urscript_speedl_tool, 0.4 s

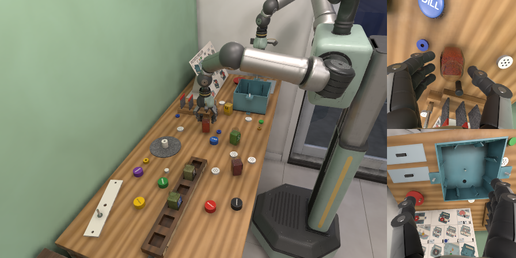R 358 590 1429, -1 100 0, -36 0 -93, 126, tips 0 -75 145, 23 74 147, 0 74 147, -23 74 147. L 27 773 1115, 0 100 -1, -100 0 6, 58, tips 0 38 145, 23 -36 146, 0 -37 147, -23 -36 147. Base. Camera 859, -3 60 80, 100 5 0

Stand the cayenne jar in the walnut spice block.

speedl(in_tool([0.000, 0.000, 0.000, 0.00, 0.00, 0.00]), a=5) # right
rq_move(0) # right
set_thumb([0.000, 0.000, 0.000]) # right
set_index([0.000, 0.000, 0.000]) # right
set_middle([0.000, 0.000, 0.000]) # right
set_ring([0.000, 0.000, 0.000]) # right
speedl(in_tool([0.000, 0.002, 0.026, 0.00, 0.00, -0.01]), a=5) # left
rq_move(139) # left
set_thumb([0.000, -0.005, 0.000]) # left
set_index([0.000, 0.002, 0.000]) # left
set_middle([0.000, 0.003, 0.000]) # left
set_ring([0.000, 0.002, 0.000]) # left
set_base([0.000, 0.000, 0.000])
